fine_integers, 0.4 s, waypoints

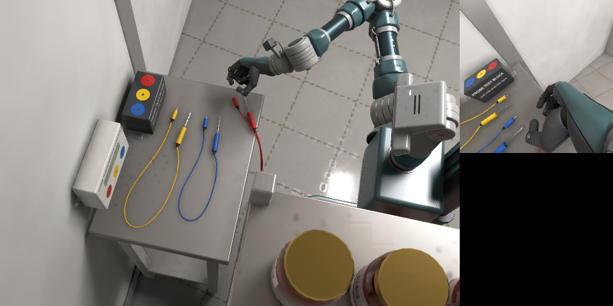R 501 -175 75, 44 68 -59, 66 -69 -30, 12, tips 18 27 106, 18 66 108, 6 43 74, -10 40 66, -22 39 59. Base. Camera 392 529 1211, 6 -41 -91, -98 -22 3
50057,-17543,7540,-22702,-7246,-9325,1248,1756,2728,10595,1754,6628,10769,624,4325,7413,-992,4021,6596,-2164,3907,5923,0,0,0

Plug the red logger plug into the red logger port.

50069,-17498,8394,-20689,-2206,-9831,1242,1766,2731,10595,1724,6691,10750,623,4333,7431,-993,4022,6609,-2144,3909,5928,33,6,-6
